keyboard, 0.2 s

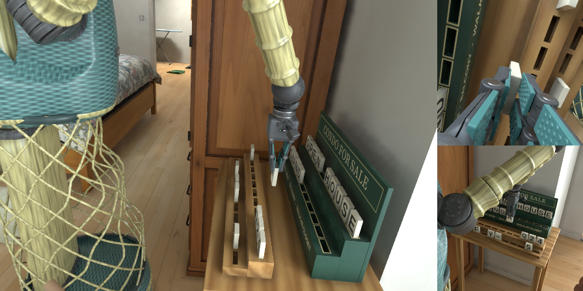R 197 399 806, 1 100 5, -100 1 6, 12. Base. Camera 581, 2 40 92, 100 -6 0

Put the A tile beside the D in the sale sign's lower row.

> d41 f8 w18 i1 x3
